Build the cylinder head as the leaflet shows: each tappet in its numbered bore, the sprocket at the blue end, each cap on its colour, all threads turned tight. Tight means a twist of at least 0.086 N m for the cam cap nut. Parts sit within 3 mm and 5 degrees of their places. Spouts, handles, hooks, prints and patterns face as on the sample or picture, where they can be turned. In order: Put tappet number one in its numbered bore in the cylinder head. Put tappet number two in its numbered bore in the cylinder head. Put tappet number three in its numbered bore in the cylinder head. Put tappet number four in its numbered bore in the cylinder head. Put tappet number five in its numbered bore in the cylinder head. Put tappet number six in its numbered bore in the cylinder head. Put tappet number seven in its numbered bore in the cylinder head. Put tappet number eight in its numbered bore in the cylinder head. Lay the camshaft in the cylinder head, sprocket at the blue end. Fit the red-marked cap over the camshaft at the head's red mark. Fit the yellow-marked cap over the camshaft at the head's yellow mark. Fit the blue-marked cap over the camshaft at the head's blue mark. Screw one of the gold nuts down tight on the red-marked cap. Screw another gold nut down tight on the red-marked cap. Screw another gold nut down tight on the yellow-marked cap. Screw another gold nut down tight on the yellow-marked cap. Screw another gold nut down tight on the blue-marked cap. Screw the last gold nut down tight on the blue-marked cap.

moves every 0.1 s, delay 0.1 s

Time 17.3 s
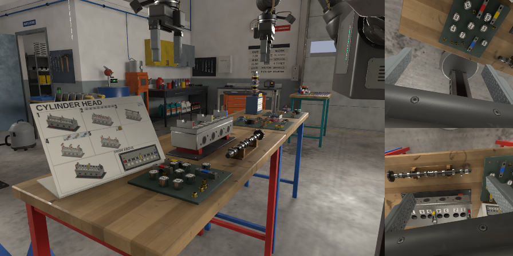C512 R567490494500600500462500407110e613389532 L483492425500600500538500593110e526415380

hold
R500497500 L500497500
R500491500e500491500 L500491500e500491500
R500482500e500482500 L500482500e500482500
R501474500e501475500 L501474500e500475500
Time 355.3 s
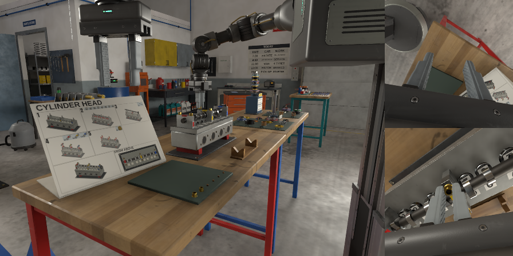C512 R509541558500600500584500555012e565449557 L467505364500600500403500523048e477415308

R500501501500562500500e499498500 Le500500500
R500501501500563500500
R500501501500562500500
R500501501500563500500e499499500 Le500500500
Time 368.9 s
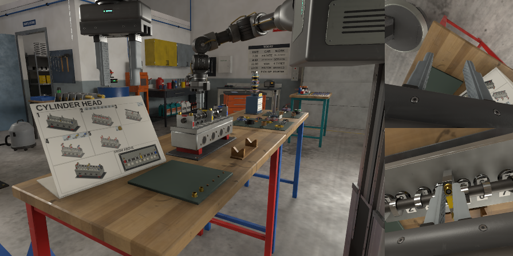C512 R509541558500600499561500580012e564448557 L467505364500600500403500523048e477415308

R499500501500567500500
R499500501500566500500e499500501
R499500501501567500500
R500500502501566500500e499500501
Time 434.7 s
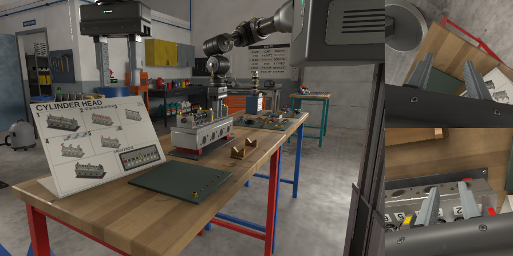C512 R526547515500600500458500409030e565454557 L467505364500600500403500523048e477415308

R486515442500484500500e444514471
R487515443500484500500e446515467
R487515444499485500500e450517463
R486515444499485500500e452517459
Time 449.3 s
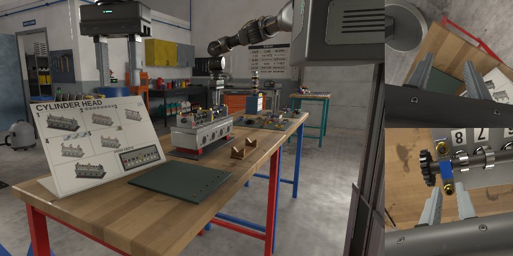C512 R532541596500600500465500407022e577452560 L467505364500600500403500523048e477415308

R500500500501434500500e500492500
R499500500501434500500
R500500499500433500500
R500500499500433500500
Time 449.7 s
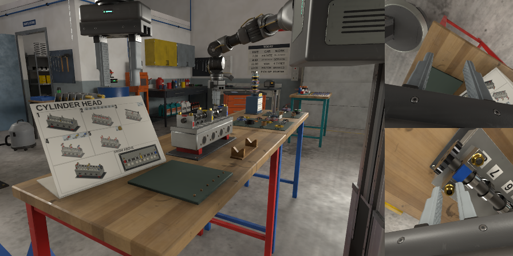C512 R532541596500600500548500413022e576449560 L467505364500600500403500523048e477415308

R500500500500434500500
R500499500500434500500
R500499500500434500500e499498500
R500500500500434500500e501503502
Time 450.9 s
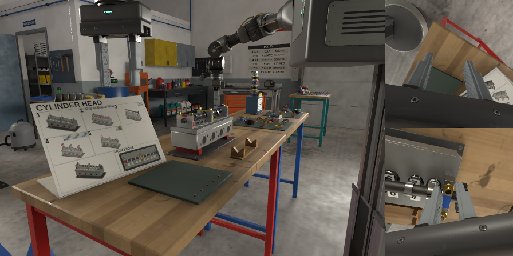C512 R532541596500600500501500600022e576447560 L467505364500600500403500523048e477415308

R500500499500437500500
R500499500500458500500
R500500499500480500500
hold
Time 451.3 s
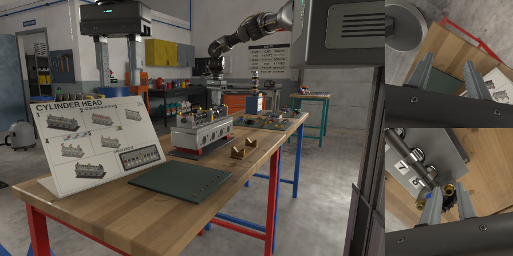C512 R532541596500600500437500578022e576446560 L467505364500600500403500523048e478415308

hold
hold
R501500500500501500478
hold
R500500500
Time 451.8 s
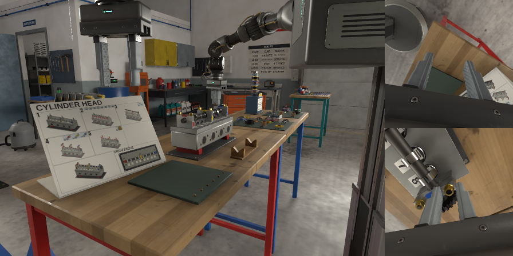C512 R532541596500600500436500577020e576446560 L467505364500600500403500523048e478415308

hold
R500500500500513500500
R500500500500537500500e502508501
R500500500500558500500
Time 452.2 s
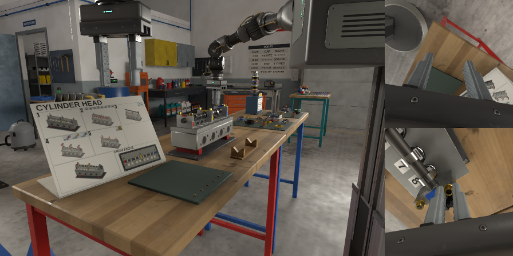C512 R532541596500600500440500580012e576446560 L467505364500600500403500523048e478415308

R500500500500567500500
R500500500500568500500
R500500500500568500500
R500500500500568500500
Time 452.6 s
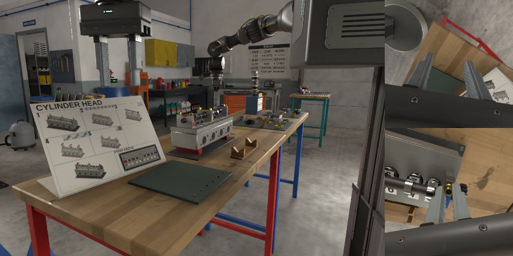C512 R532541596500600500516500599012e576450560 L467505364500600500403500523048e478415308

R500500500500568500500
R500500500500568500500e500503500
R500500500500568501500
R500500501500568500500
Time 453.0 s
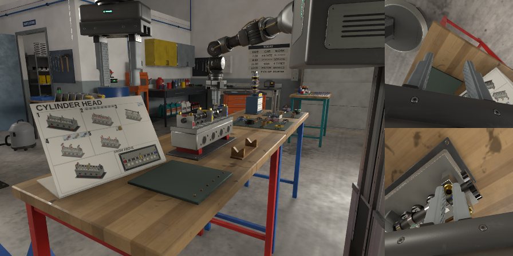C512 R532541596500600500587500549012e577453560 L467505364500600500403500523048e478415308

R500500501500568500500
R500500501500568500500e499499500
R500500501500568500500
R500500501500567500500e500497499
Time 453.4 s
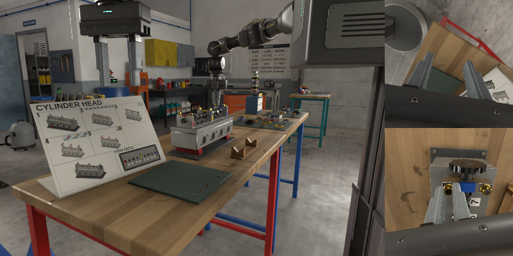C512 R532541596500600500592500462012e577454560 L467505364500600500403500523048e478415308

R501500500500569500500
R501500500500568500500e501499501
R501500500500568500500
R501500500500568500500e501498499
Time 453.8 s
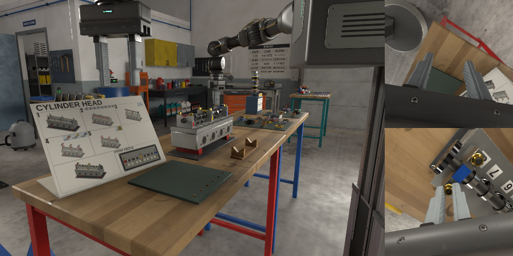C512 R532541596500600500529500404012e577454560 L467505364500600500403500523048e478415308

R501500500500568500500
R501500500500568500500e500498500
R501500500500568500500
R500500500500567500500
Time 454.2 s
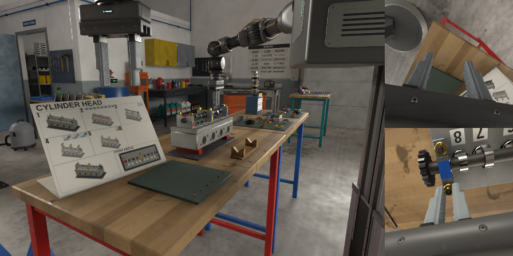C512 R532541596500600500442500418012e577454560 L467505364500600500403500523048e478415308

R500500500500569500500e500504499
R500500500500555501500
R500500500500530501500
R500500500500510500500
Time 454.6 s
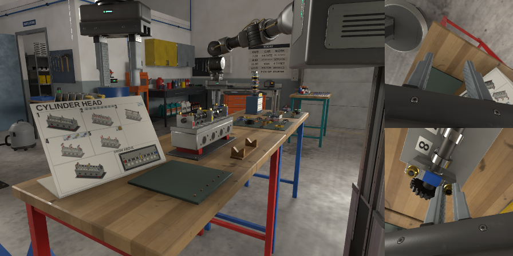C512 R532541596500600500401500489012e577455560 L467505364500600500403500523048e478415308

hold
hold
R500500500500500500510
hold
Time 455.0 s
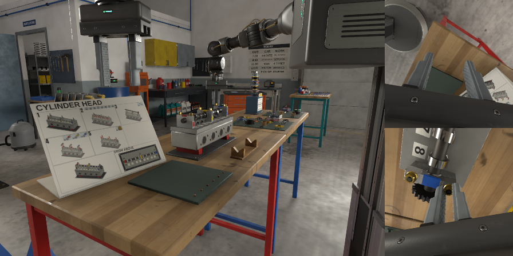C512 R532541596500600500400500498012e577455560 L467505364500600500403500523048e478415308

hold
hold
R500500500500496500500
R500499500500476500500
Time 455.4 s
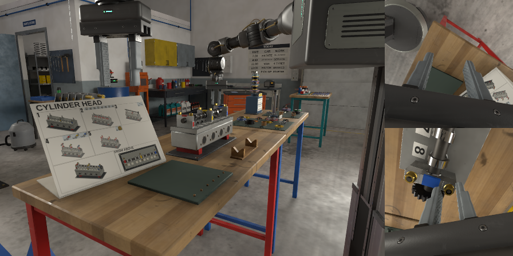C512 R532541596500600500400500498022e577455560 L467505364500600500403500523048e478415308

R500499500500453500500
R500500499500437500500
R501500499500434500500e500491501
R501500500500434500500
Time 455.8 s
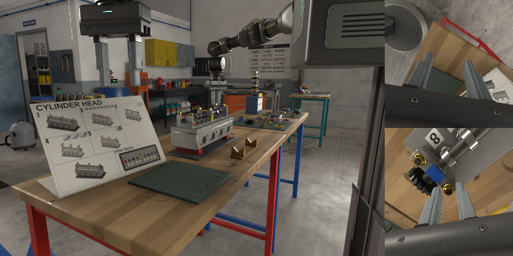C512 R532541596500600500419500441022e577454560 L467505364500600500403500523048e478415308

R500499500500434500500
R500500499500434500500
R500500500500434500500
R500500500500434500500
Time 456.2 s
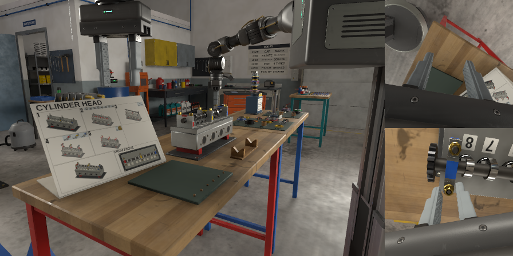C512 R532541596500600500493500400022e577452560 L467505364500600500403500523048e478415308

R500500500501434500500e499490500
R500500500501433500500
R500499500500433500500
R500499500500433500500e499499500
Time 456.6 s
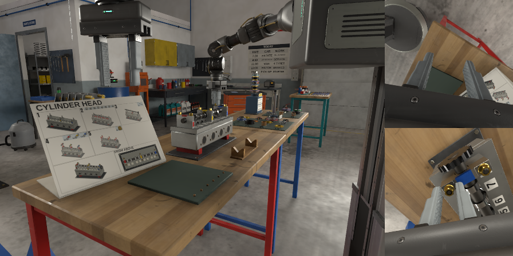C512 R532541596500600500572500430022e576449560 L467505364500600500403500523048e478415308

R500500500500434500500
R500500500500434500500e501502502
R501500500501434500500
R501500500500434500500e502502502
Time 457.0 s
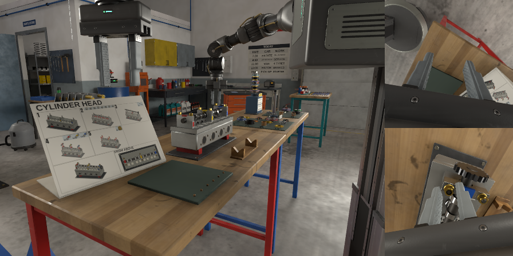C512 R531541596500600500599500511022e575448560 L467505364500600500403500523048e478415308

R501500500500434500500
R499499500500434500500
R499499500500434500500e500500501
R500500499500434500500
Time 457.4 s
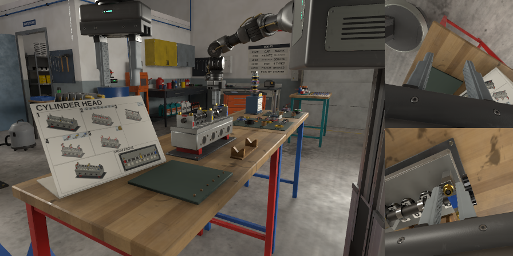C512 R532541596500600500556500583022e576448560 L467505364500600500403500523048e478416308

R501501499500435500500e502502502
R501500500500434500500e501501502
R500500500500437500500
R500500500500458500500
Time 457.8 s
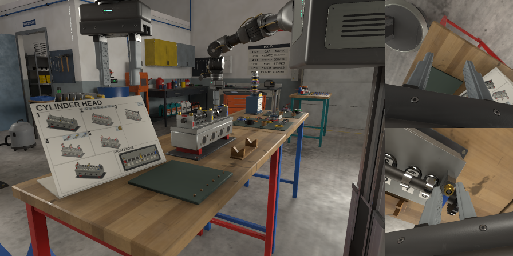C512 R532541596500600500473500596022e576448560 L467505364500600500403500523048e478415308

R499499500500481501500
hold
R501500500500500500500
hold
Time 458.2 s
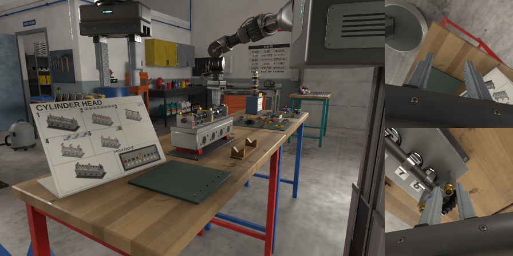C512 R532541596500600500448500586022e576448560 L467505364500600500403500523048e478415308

R500500500500500500478
hold
hold
hold
R500500500500513500500
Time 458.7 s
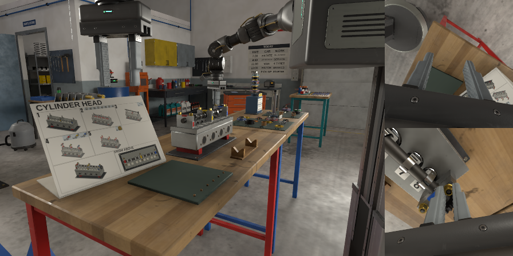C512 R532541596500600500448500586012e576448560 L467505364500600500403500523048e478415308

R500500500500536500500
R500500500500556500500
R500500500500565500500
R500500500500567500500
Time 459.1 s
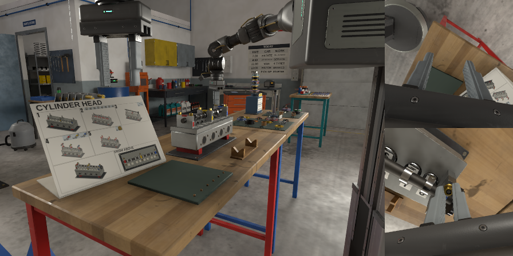C512 R532541596500600500484500599012e577449560 L467505364500600500403500523048e478415308

R500500500500567500500
R500500500500566500500
R500500500500567500500
R500500501500566500500
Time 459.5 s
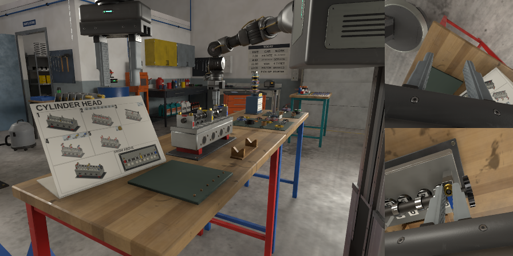C512 R532541596500600500566500575012e577452560 L467505364500600500403500523048e478415308

R500500501500566500500e499502499
R500500501500566500500
R500500501500566500500e500499499
R500500501500566500500
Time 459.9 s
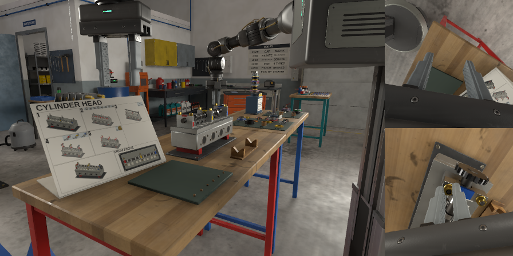C512 R532541596500600500600500497012e577454560 L467505364500600500403500523048e478415308

R500500501500566500500e500499499
R500500501500566500500e500497499
R501500501500566500500
R501500501500567500500e500499500
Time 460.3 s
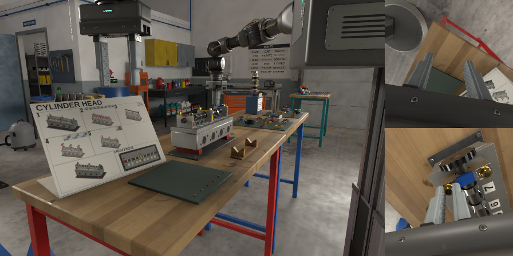C512 R532541596500600500563500422012e577454560 L467505364500600500403500523048e478415308

R501500500500566500500
R501500500500565500500e501497499
R501500500500566500500
R501500500500566500500
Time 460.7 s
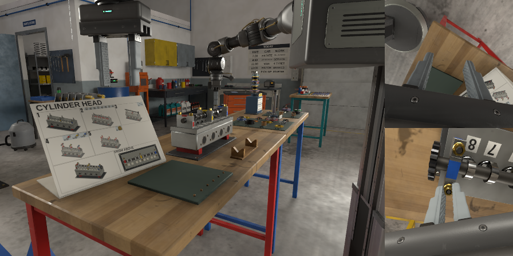C512 R532541596500600500480500402012e577454560 L467505364500600500403500523048e478415308

R501500500500567500500e501501500
R501500500500566500500
R501500500500566500500
R501500500500553500500
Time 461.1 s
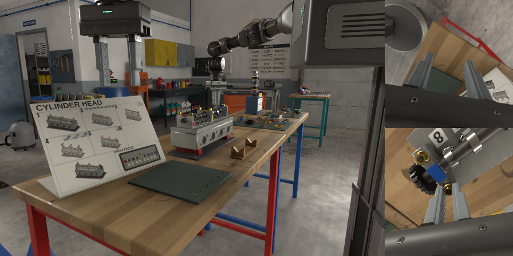C512 R532542596500600500412500452012e577454560 L467505364500600500403500523048e478415308

R500500500500530500500
R500500500500510500500
hold
hold
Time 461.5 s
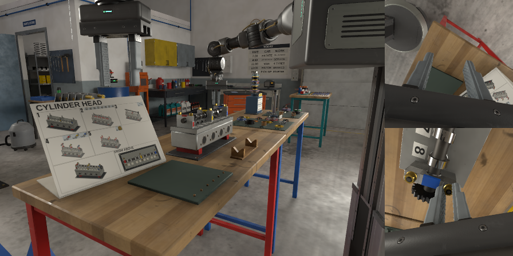C512 R532542596500600500400500498012e577456560 L467505364500600500403500523048e478415308

R500500500500500500510
hold
hold
hold
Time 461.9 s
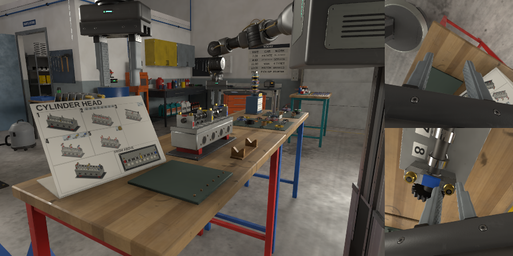C512 R532542596500600500400500499022e577456560 L467505364500600500403500523048e478415308

R500499499500496500500
R500499499500476500500e500493500
R501500500500453500500
R500500500500438500500
R500500500500434500500
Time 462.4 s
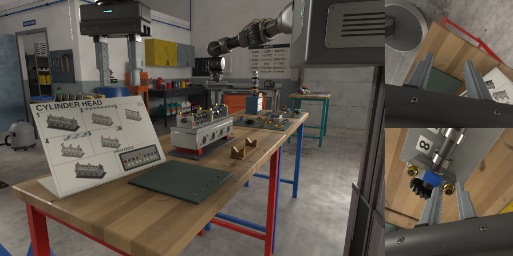C512 R532541596500600500404500471022e577454560 L467505364500600500403500523048e478415308

R500499500500433500500
R500500500500434500500
R500500500500433500500
R500500499500434500500e499491499
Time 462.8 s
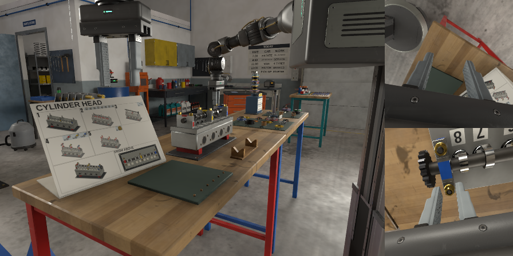C512 R532542596500600500461500408022e577453560 L467505364500600500403500523048e478415308

R500499500500434500500
R500499499500434500500
R500499500500435500500
R500500500501435500500
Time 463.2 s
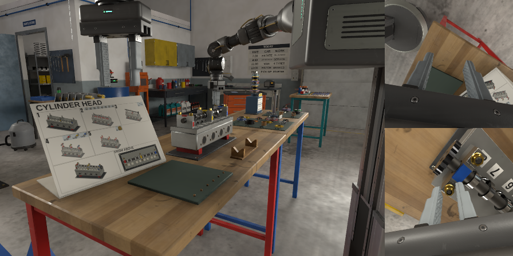C512 R532541596500600500546500411022e576450560 L467505364500600500403500523048e478415308

R500500500500434500500
R500500500500433500500e500500501
R501500500500434500500
R501500500500434500500e502502502
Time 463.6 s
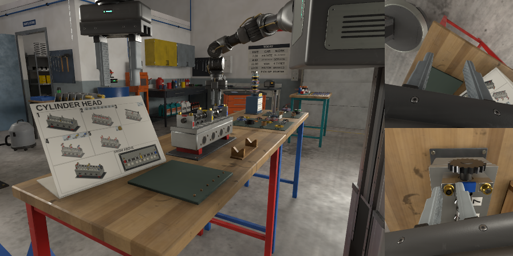C512 R532541596500600500597500478022e575448560 L467505364500600500403500523048e478415308

R500499500500434500500
R500500500500434501500e501501500
R500500500500434501500
R501500500501434500500e503501502
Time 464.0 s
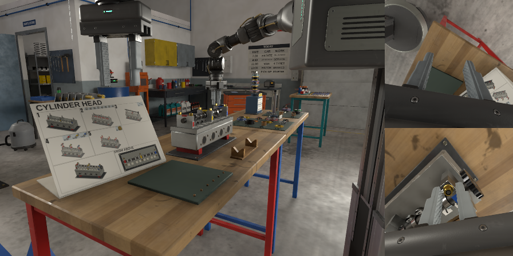C512 R532541596500600500580500560022e576448560 L467505364500600500403500523048e478415308

R500500500501434500500
R500500500500434500500
R500500500500433500500e500502500
R500500500500437500500
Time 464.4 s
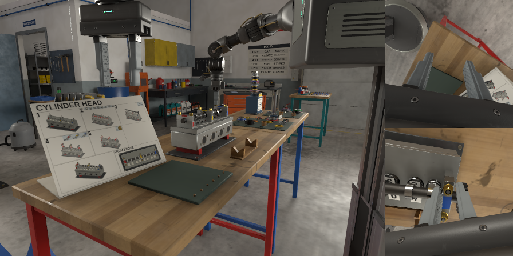C512 R532542596500600500506500600022e576448560 L467505364500600500403500523048e478415308

R501500499500457500500
hold
R500499500
hold
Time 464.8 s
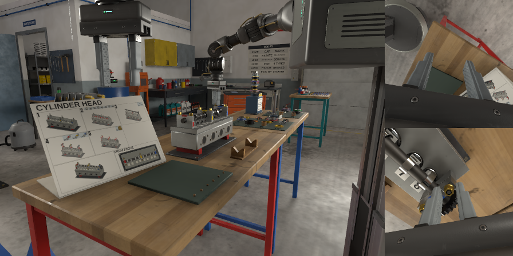C512 R532542596500600500449500586022e576448560 L467505364500600500403500523048e478415308

hold
R500500500500500500478
hold
hold
R500500500
